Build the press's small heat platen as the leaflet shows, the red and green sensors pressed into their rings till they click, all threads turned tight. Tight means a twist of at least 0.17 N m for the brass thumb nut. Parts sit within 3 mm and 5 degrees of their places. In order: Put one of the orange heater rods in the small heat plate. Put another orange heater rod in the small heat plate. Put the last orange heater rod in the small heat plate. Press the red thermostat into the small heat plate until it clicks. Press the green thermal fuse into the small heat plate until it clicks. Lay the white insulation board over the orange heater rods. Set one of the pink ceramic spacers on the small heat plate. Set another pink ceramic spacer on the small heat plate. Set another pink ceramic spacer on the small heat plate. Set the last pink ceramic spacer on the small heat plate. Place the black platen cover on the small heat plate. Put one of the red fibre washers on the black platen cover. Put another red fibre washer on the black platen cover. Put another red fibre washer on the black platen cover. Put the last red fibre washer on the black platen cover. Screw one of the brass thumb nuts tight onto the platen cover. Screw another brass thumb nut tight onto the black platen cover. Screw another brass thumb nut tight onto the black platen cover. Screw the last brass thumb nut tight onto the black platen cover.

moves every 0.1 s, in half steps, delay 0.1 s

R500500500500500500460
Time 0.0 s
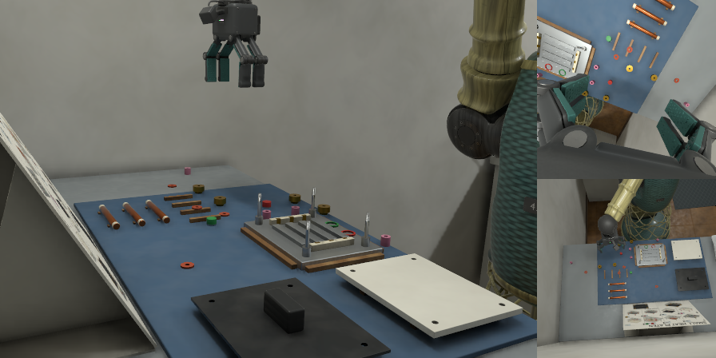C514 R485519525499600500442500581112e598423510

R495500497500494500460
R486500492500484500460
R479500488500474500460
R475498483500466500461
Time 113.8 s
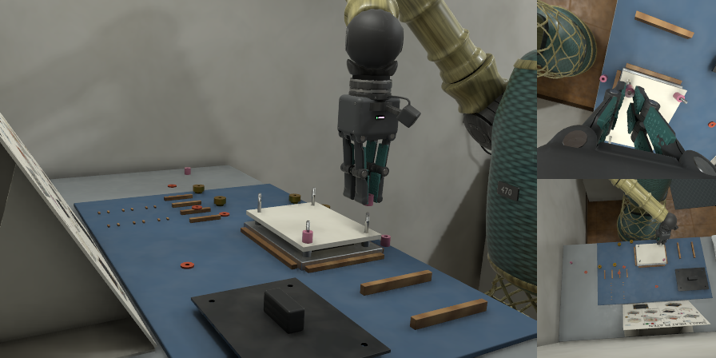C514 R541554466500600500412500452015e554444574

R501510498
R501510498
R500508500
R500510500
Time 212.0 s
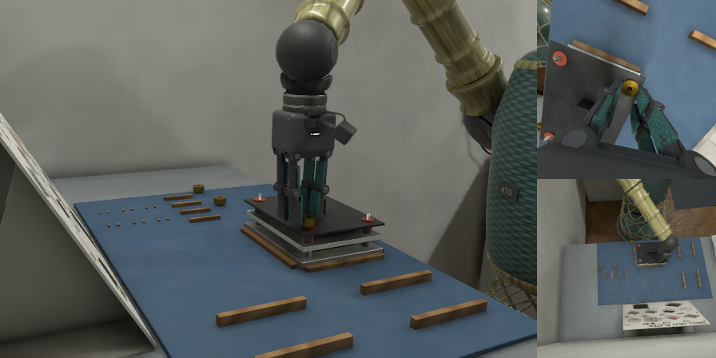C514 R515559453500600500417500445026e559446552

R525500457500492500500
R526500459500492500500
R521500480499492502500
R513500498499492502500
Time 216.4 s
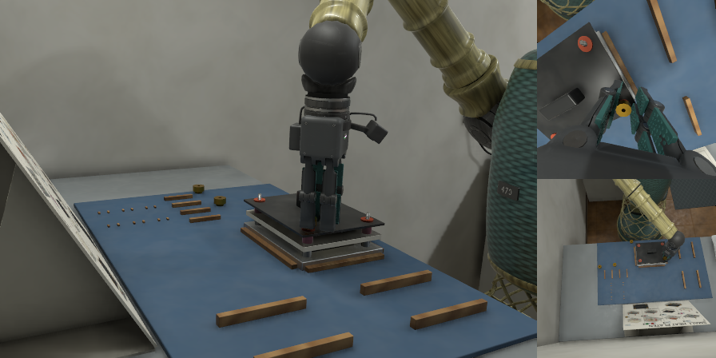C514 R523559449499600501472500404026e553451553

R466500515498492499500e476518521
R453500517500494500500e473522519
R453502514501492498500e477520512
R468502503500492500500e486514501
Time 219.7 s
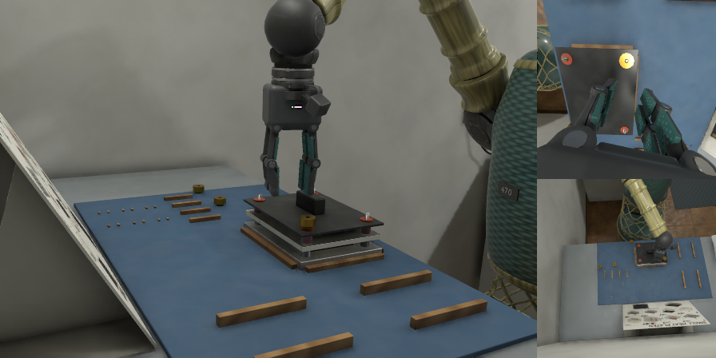C514 R511550462500600500403500478042e566439556

R450498591500502500500
R446500591500504500500e479500569
R447500592
R448500590502502501500
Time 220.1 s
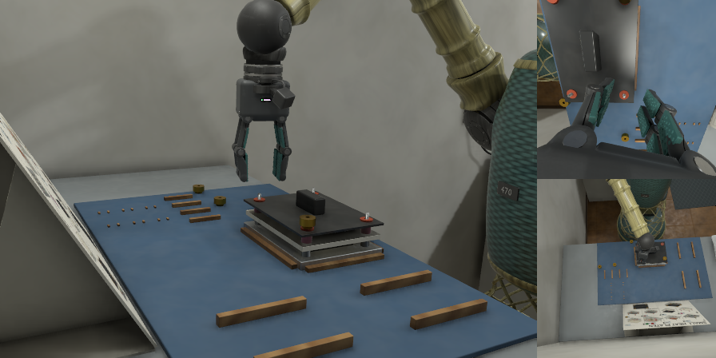C514 R498550485500600499402500480051e562438571

R448498590502502501500
R447498592
R447500592500504500500
R447500592
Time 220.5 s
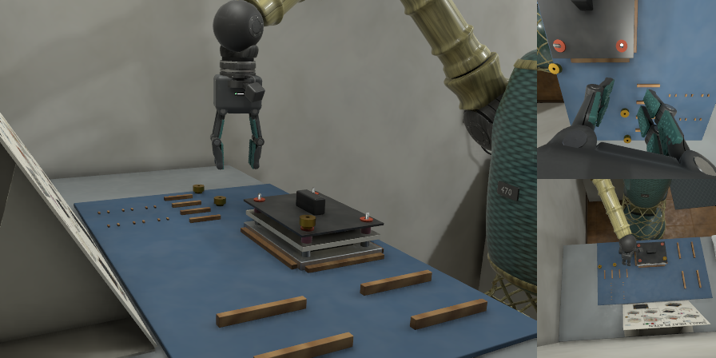C514 R486550505500600500402500481051e559438584

R448500590502502501500
R449500589502502501500
R448500590
R449500589500502500500
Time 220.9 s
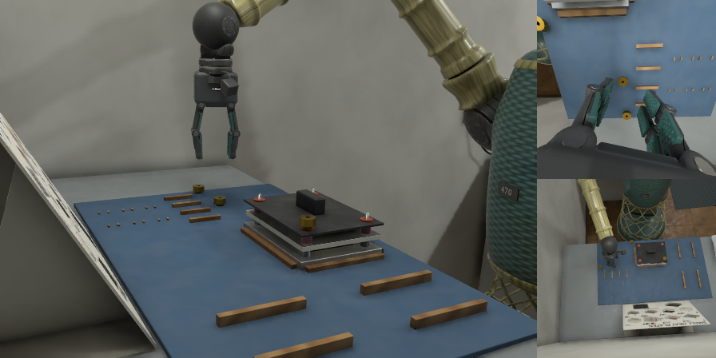C514 R475550525500600500401500483051e556441597

R453502582500504500500e487518550
R467514557e487518532
R483524530e488514514
R493518508
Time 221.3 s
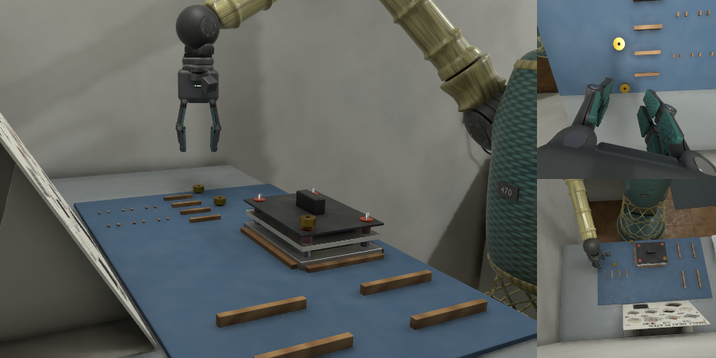C514 R466551541500600499401500485051e553445607

hold
hold
hold
hold
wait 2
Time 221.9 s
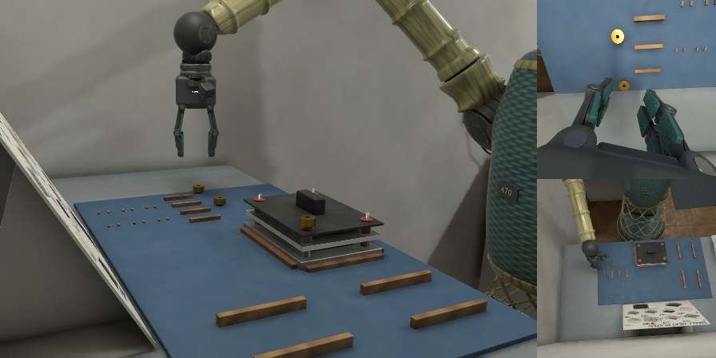C514 R464554543500600500401500485051e552446608

R501500498
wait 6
R504522500500500500485
R505548503
R504562505
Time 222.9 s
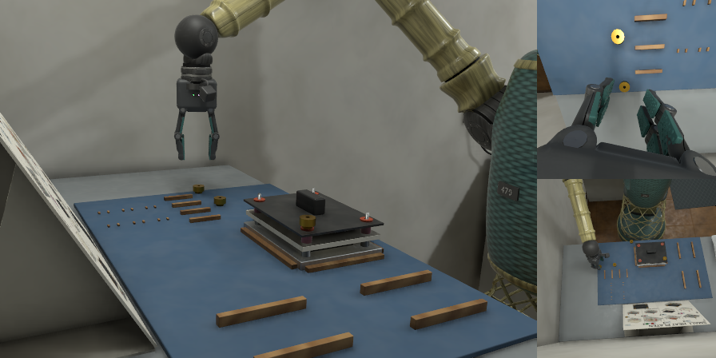C514 R465557543500600500401500485047e552446607

R504560505
R506552501
R503542499
R501532498
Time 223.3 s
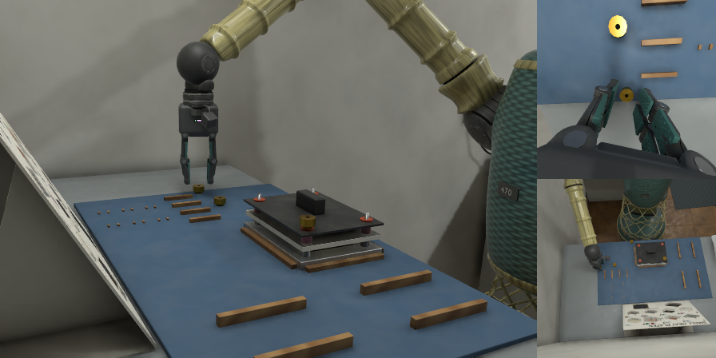C514 R465570544500600500401500485036e548449606

R500522500
R500510500
R500502500
hold
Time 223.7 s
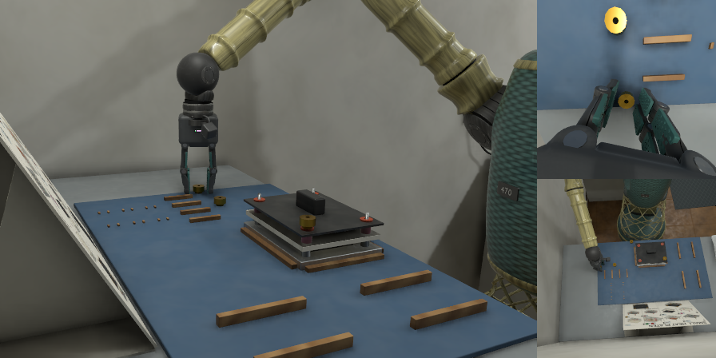C514 R465574544500600500401500485036e546451605

hold
R500500500502500501481
hold
R501498498
hold
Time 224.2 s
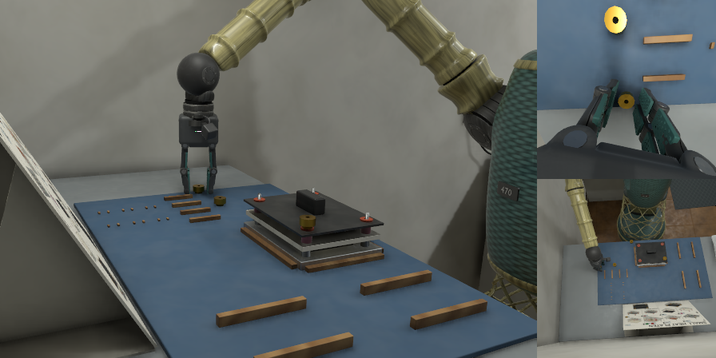C514 R465574544500600500401500485036e546451605

hold
hold
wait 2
R500500500500500500495
hold
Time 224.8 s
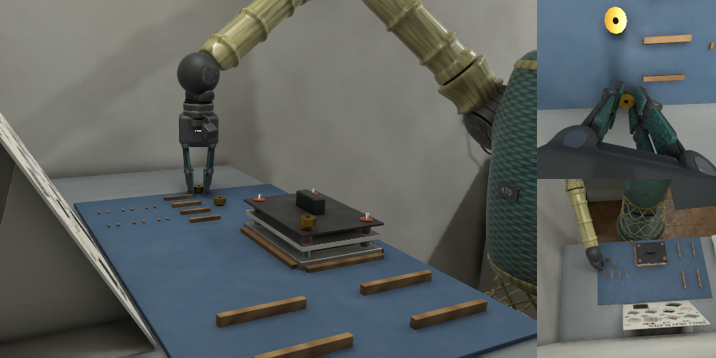C514 R465574544500600500401500485020e546451605

hold
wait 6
R500470500
R504440498
R517416487
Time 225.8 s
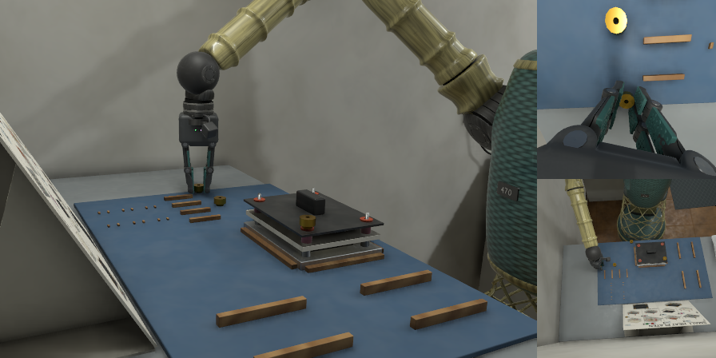C514 R465572544500600500401500485020e547450605

R532414472e538464506
R552434454501494498500e538466499
R568460442501486498500e535468488
R577482434500484500500
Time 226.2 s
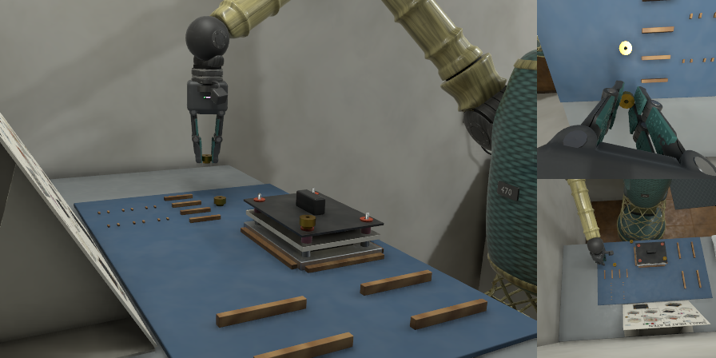C514 R470556540499600500401499484020e555443606

R580494433498484499500
R583498432498484499500
R581500431499486497500
R581500431501488498500
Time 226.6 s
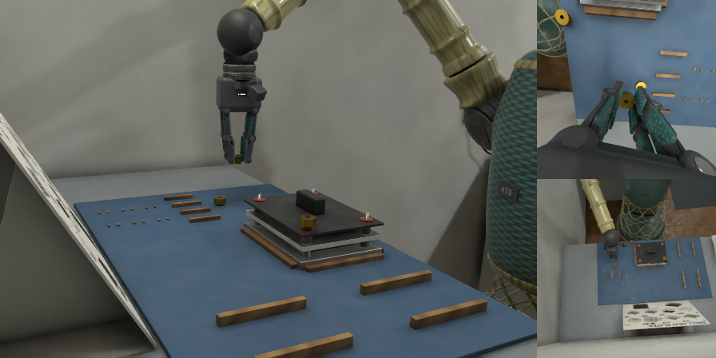C514 R489553524499600500404499471020e562437601

R582500429500486500500
R583500432498486499500
R580498433498486499500
R578498432498486499500
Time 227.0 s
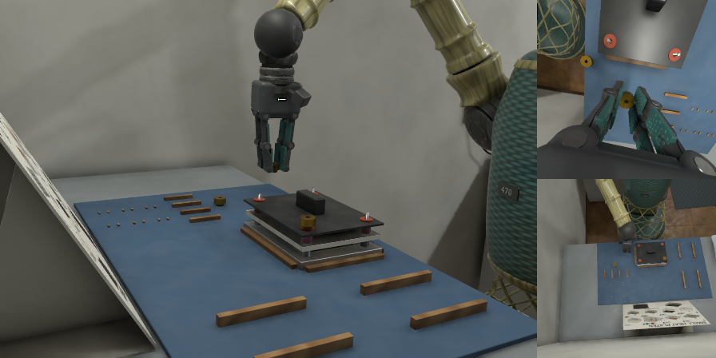C514 R507553509499600501408500462020e567432592

R576500435500488500500
R561500450500490500500
R542500467499492497500
R519500483
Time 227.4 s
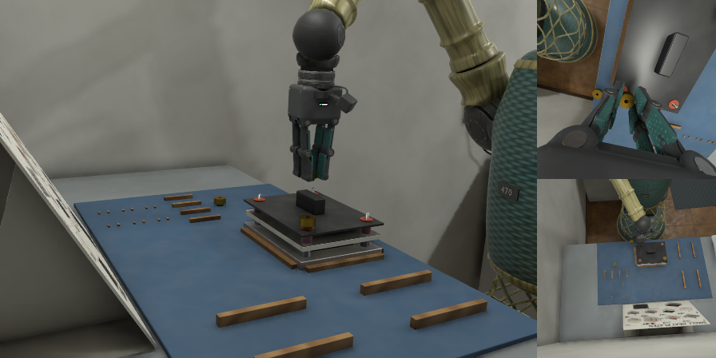C514 R523553496499600501412499453020e572429583

hold
hold
R500498500
hold
hold
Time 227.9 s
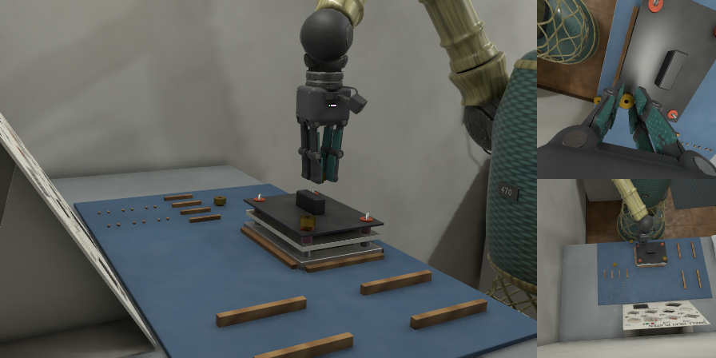C514 R525553494500600500412500452020e572429583

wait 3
R495508513
R489516524
R490518522
R495514513
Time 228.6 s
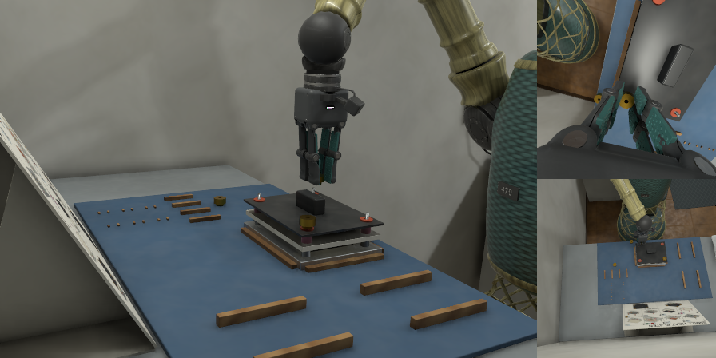C514 R524554496500600500412500452020e571430584

R500514504
R499514502
hold
R500502500
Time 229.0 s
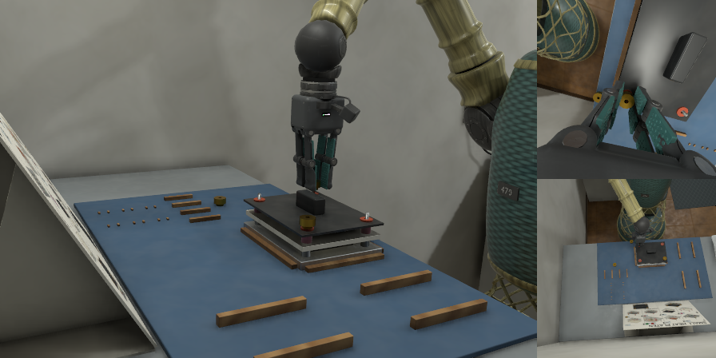C514 R523558498500600500412500452020e570431584

hold
hold
R500502500
R500502500499508502500
R500504500499542502500
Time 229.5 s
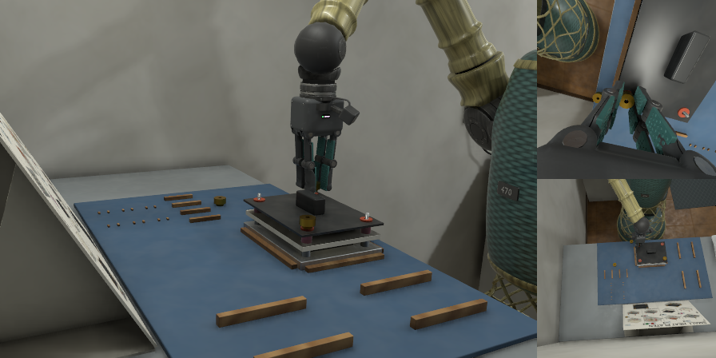C514 R523558498500600500412500453020e570431584

R501504498502578501500
R501504498502596501500
R501504498502600501500
R501504498502600501500
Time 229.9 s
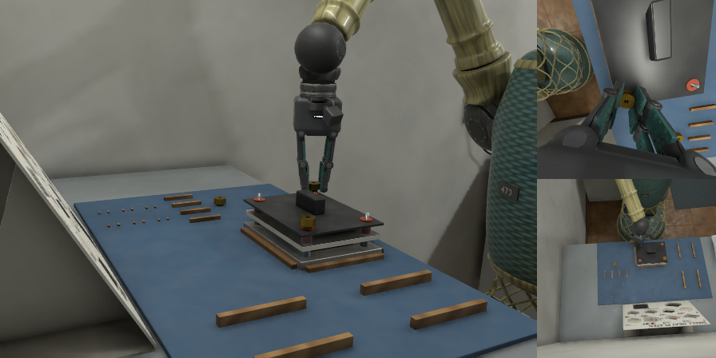C514 R523558498500600500400500508020e578426575

R501504498502600501500
R501504498502600501500
R501504498502594501500
R501504498502560501500
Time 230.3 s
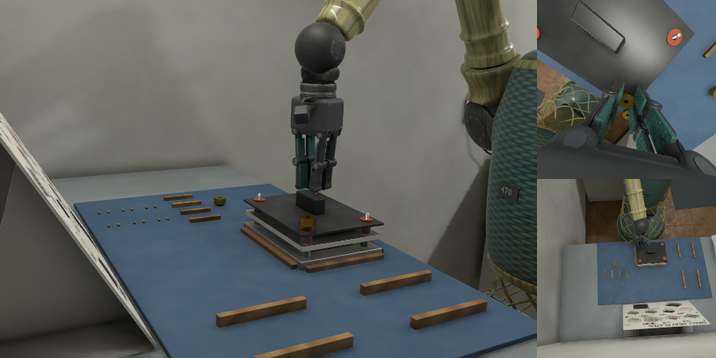C514 R523558498500600499432500573020e592423560

hold
hold
R499504502500502500510
R496502502500500500505
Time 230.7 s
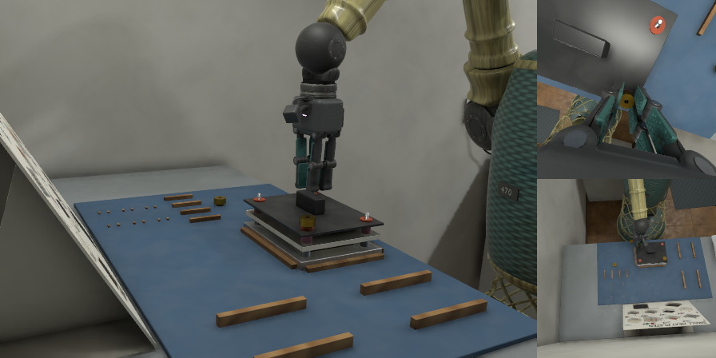C514 R523558498500600500446500584020e597423554

R482502495500496500500
R471500481500494500500
R480500479502492501500
R498500487502490501500
